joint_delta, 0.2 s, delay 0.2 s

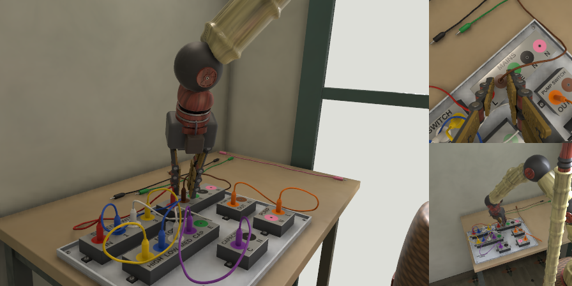R joints -38 24 19 96 -37 39 -81, 581 294 70, 33 -23 -91, -53 -85 2, 22. Torso joints 140. Camera 107 737 316, 65 -73 -22, -74 -67 6

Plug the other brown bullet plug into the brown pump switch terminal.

R525507477495602503391500
